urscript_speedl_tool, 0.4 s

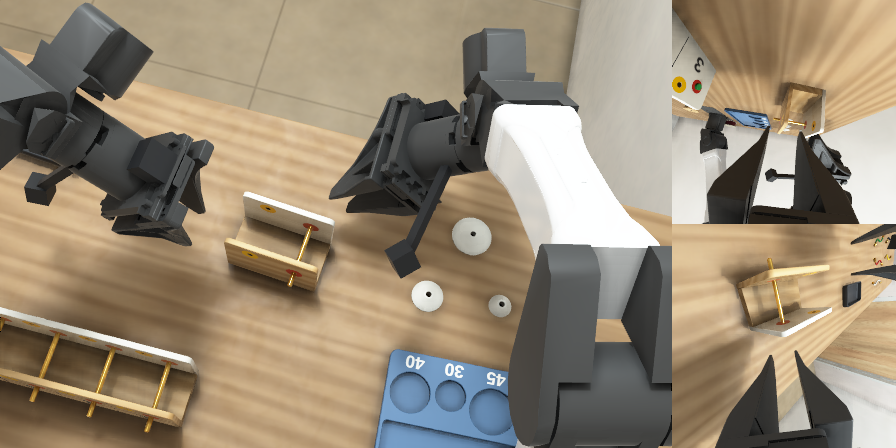R 60 738 310, -68 72 16, -68 -69 22, 26. L -101 709 268, 69 69 -22, 30 0 95, 34. Camera 1603, 6 93 36, 100 -6 0

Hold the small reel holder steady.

speedl(in_tool([-0.002, 0.000, 0.008, 0.00, 0.00, 0.00]), a=5) # right
rq_move(168) # right
speedl(in_tool([0.002, 0.002, 0.013, 0.00, -0.01, 0.03]), a=5) # left
rq_move(141) # left
